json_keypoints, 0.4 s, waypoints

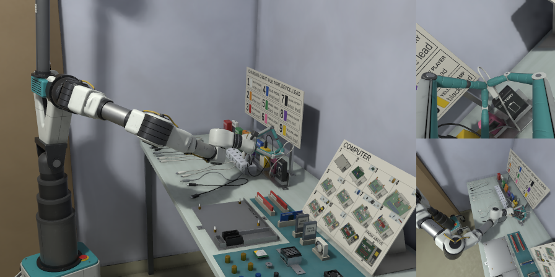R 760 -622 147, 86 -47 -19, -30 -16 -94, 3, tips 0 -4 165, 10 4 167, -8 3 167. Base. Camera -619 -1906 796, 57 76 -31, 80 -60 1
{"arm": {"points": [656.2, -565.7, 170.5, 763.2, -619.9, 157.9, 756.4, -623.5, 136.5], "thumb": [0.0, -3.7, 165.3], "index": [10.4, 4.5, 167.1], "middle": [-7.7, 2.8, 166.8]}, "base": [0.0, 0.0, 0.000]}

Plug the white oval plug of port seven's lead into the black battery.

{"arm": {"points": [663.5, -565.7, 162.7, 770.2, -619.8, 149.0, 764.3, -623.0, 130.1], "thumb": [0.0, -2.2, 164.2], "index": [3.9, 2.9, 164.0], "middle": [-2.1, 1.2, 163.5]}}
